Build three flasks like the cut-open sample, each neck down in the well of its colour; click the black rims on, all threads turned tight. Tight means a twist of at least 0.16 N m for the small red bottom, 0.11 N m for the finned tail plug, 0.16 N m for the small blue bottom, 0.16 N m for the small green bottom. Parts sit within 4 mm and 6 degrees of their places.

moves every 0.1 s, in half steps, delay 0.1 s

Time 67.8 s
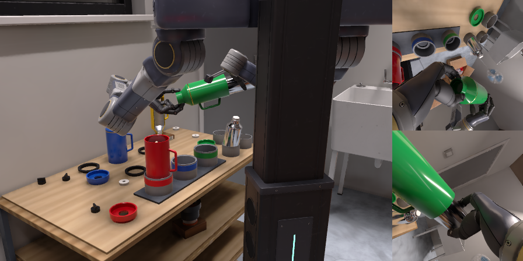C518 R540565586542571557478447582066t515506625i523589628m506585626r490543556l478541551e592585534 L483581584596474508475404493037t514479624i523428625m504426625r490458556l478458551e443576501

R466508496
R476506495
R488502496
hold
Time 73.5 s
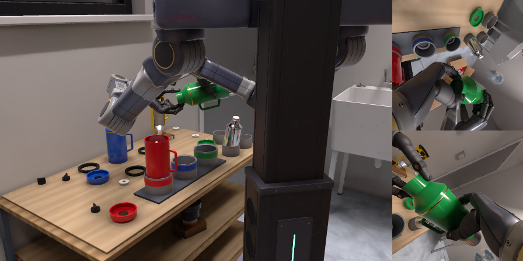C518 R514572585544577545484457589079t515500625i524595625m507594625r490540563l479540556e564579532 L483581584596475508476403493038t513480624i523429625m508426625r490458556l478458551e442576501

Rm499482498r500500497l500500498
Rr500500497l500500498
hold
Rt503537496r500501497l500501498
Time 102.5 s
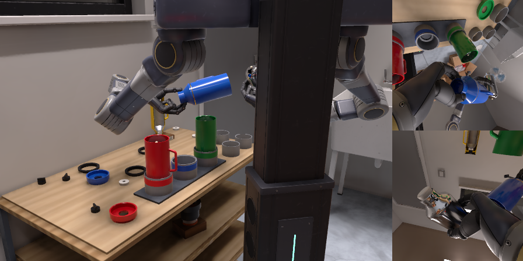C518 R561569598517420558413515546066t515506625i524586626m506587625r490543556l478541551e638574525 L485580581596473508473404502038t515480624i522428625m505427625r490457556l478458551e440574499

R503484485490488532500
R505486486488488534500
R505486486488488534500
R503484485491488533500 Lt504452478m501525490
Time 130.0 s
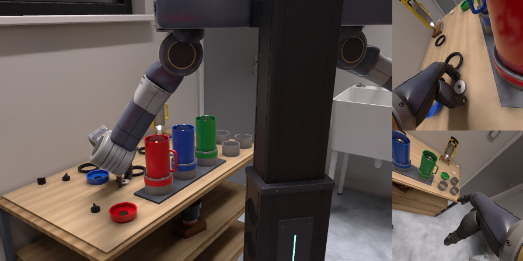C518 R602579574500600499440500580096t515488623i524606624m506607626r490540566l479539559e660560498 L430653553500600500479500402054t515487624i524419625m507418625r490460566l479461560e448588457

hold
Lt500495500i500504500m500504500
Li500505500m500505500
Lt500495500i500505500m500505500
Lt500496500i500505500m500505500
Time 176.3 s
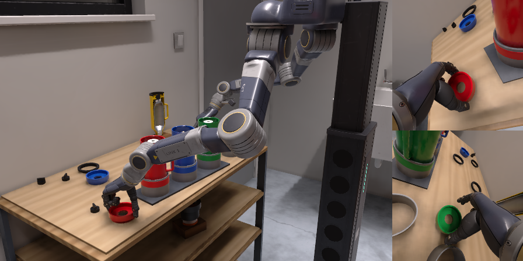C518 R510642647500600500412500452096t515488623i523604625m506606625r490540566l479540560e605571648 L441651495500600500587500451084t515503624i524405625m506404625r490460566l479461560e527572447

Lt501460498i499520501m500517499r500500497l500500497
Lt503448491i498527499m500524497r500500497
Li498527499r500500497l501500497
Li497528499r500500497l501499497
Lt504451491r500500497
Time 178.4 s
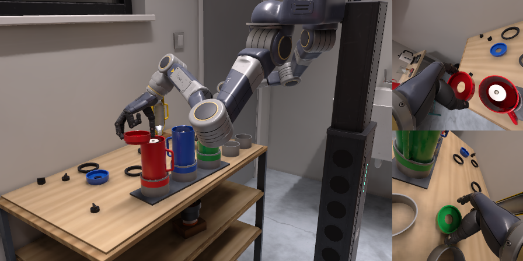C518 R510642647500600500412500452096t515488623i523604625m506606625r490540566l479540560e605571648 L454594519499600492599502515079t515499624i524405625m506405625r490458556l478458551e508568457

L537514568513482499500e476526561
L528516544511488498500e489520539
L513508516
hold
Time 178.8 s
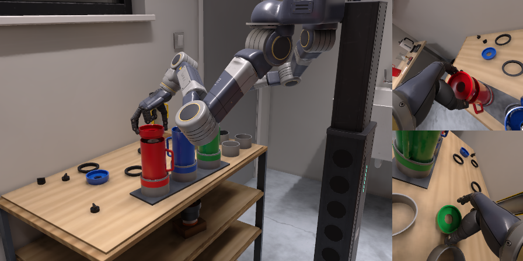C518 R510642647500600500412500452096t515488623i523604625m506606625r490540566l479540560e605571648 L462596535500600500596500529079t515499624i524405625m506405625r490458556l478458551e501572470

hold
hold
hold
hold
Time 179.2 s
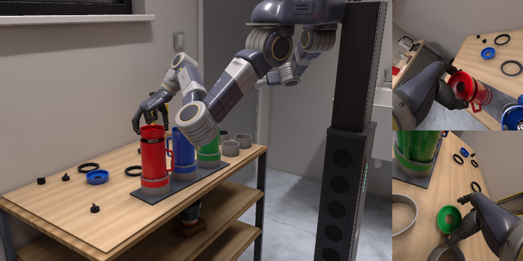C518 R510642647500600500412500452096t515488623i523604625m506606625r490540566l479540560e605571648 L462596535500600500596500529079t515499624i524405625m506405625r490458556l478458551e501573470

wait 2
L503510500
L500520500
L500520500
L501514498
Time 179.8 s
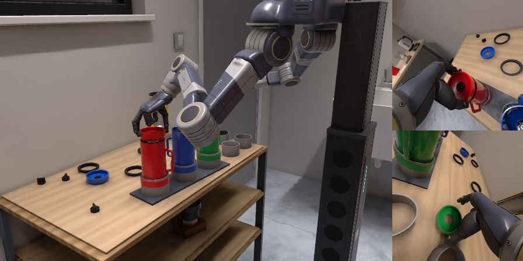C518 R510642647500600500412500452096t515488623i523604625m506606625r490540566l479540560e605571648 L462599535500600500596500529079t515499624i524405625m506405625r490458556l478458551e502573470

L503510500
L503508500500506500500
L501508498500542500500e521488456
L501508498500580500500e540472420
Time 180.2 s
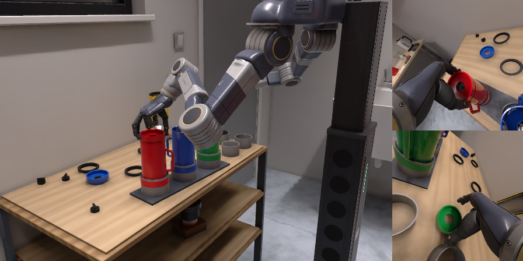C518 R511642647500600500412500452096t515488623i523604625m506606625r490540566l479540560e605571648 L462601535500600500596500529079t515499624i524405625m506405625r490458556l478458551e503574469

L502508497500598500500e549460410
L502508497500602500500e545450419
L503508500501598498500
L503508500501594498500
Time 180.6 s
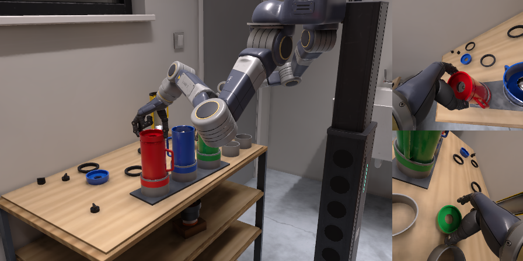C518 R511642647500600500412500452096t515488623i523604625m506606625r490540566l479540560e605571648 L462601535500600500595500470079t515499624i524405625m506405625r490458556l478458551e512565451

L503508500500588500500
L501508498502584501500
L501506498503586500500
L501506498501590498500
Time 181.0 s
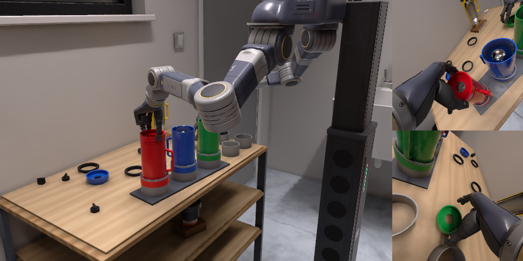C518 R511642647500600500412500452096t515488623i523604625m506606625r490540566l479540560e605571648 L462601535499600500547500412079t515499624i524406625m506405625r490458556l478458551e512554444

L500506500500594500500
L502506501502598501500
L502506501500600500500e434488559
L502506501500602500500
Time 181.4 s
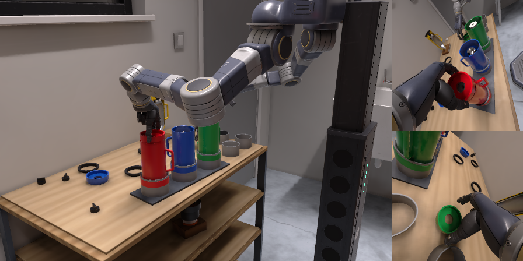C518 R510642647500600500412500452096t515488623i523604625m506606625r490540566l479540560e605571648 L462601534500600500479500402079t515500624i524406625m506405625r490458556l478458551e503553451

L503504502500602500500e431476576
L504504501500602500500
L503504500500602500500e447476582
L504504501501602498500e451466583
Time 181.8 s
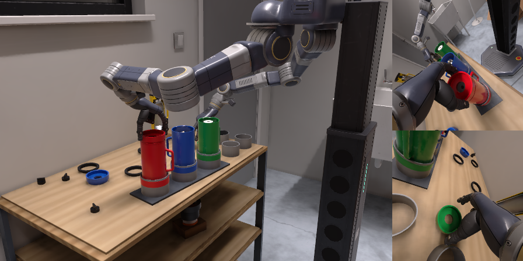C518 R510642647500600500412500452096t515488623i523604625m506606625r490540566l479540560e605571648 L462601535499600500417499444079t515499624i524406625m506405625r490458556l478458551e489548467

L504504501500588500500e459454571
L504504501500550500500
hold
hold
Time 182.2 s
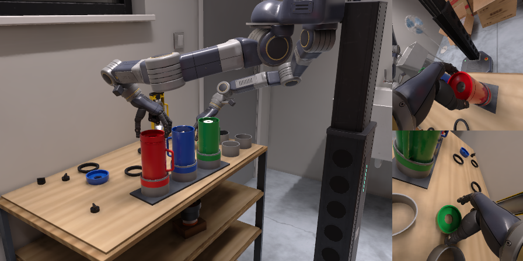C518 R510642647500600500412500452096t515488623i523604625m506606625r490540566l479540560e605571648 L462601535499600500400499500079t515500624i524406625m506405625r490458556l478458551e481540479

L503504500
hold
Lt503458495i498524500m500520498r500499499
L503502500t501482500i499510501m500509500
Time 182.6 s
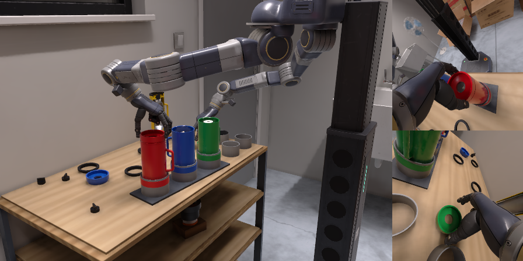C518 R510642647500600500412500452096t515488623i523604625m506606625r490540566l479540560e605571648 L462601535499600500400499501079t515500624i524406625m506405625r490458556l478458551e481540480

L503498500t500501500i500499500m500499500r500501500
Lt500502500i500498500m500498500r500501500
Lt500502500i500497500m500497500
L504498501500502500500t500502500i500496500m500496500
Lt500510499i500493500m500491500r500501502l500501503
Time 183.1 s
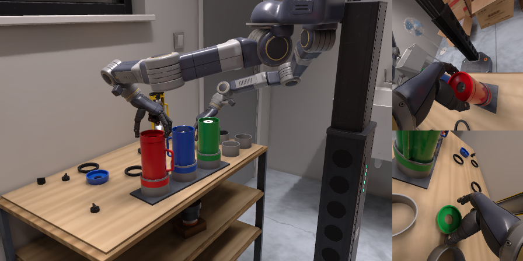C518 R510642647500600500412500452096t515488623i523604625m506606625r490540566l479540560e605571648 L462601535500600500400500501085t516503624i524403625m505403625r490458556l478458551e481540480

Lt500511498i500492499r500501506
L503498500500496500500t500507499i500495499m501495500r500501505l501502506
L501500498500466500500t500501500e508502479
L501500498500426500500r500500502l500500503
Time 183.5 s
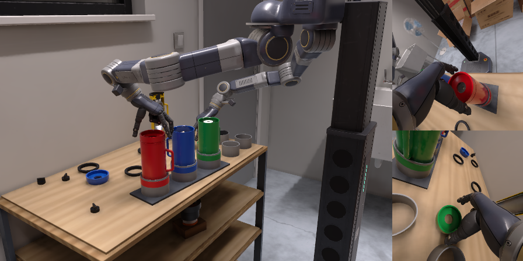C518 R510642647500600500412500452096t515488623i523604625m506606625r490540566l479540560e605571648 L462601535500600500400500500096t516514622i524394624m506394625r490459561l478460555e481540480

L502498497500404500500r500500502l500500502
L504498498501400498500r500500502e548526422
L503498500503402500500r500500502
L503498500500402500500r500500502l501500501e560516425
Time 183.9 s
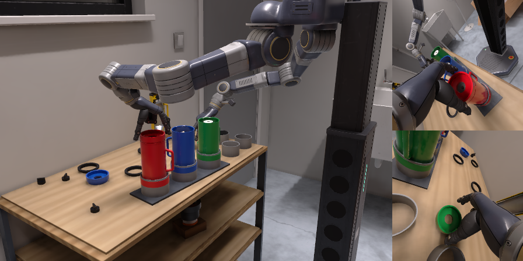C518 R510642647500600500412500452096t515488623i523604625m506606625r490540566l479540560e605571648 L462601535500600500421500439096t516513623i524394624m506394625r490460563l478461558e489545465

L503498500500400500500i500501500r500500502e563508429
L503500500500400500500
L503500500503406500500e554490448
L504498501503414500500
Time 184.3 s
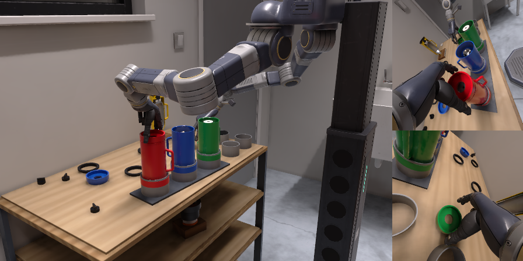C518 R510642647500600500412500452096t515488623i523604625m506606625r490540566l479540560e605571648 L462601534500600500485500401096t516513623i524395624m506394625r490460566l479461559e503547449

L503498500500420500500
L502500501500424500500e518496486
L503500502501426498500
L503498502501426498500
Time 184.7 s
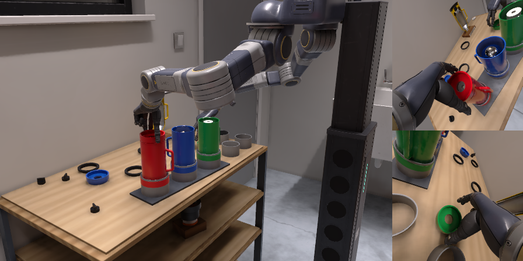C518 R510642647500600500412500452096t515488623i523604625m506606625r490540566l479540560e605571648 L462601534499600500545500411096t516513623i524395624m506394625r490460566l479461559e509543442

L501498498500424500500e498550520
L500498500499418502500
L500498500499410502500
L498498499500402500500e452558574
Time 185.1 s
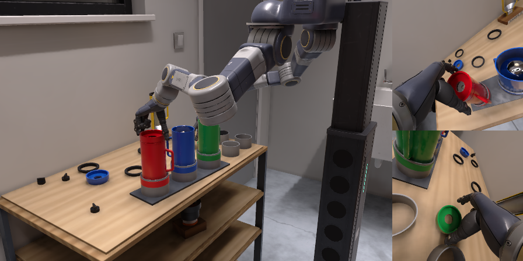C518 R510642647500600500412500452096t515488623i523604625m506606625r490540566l479540560e605571648 L462601535500600501587501451096t516513623i524395624m506394625r490460566l479461559e509553446

L500500500500400500500
L501500498497408500500
L503500500497446500500e466522562
L504500498498482499500
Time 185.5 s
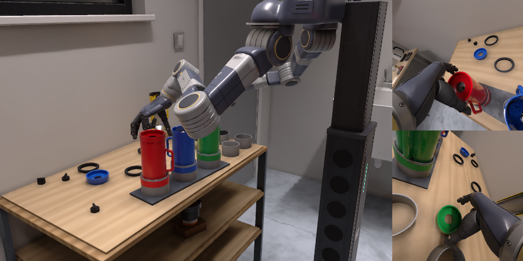C518 R510642647500600500412500452096t515488623i523604625m506606625r490540566l479540560e605570648 L462601535498600501598501521096t516513623i524395624m506394625r490460566l479461559e500565463

hold
L502500497
hold
hold
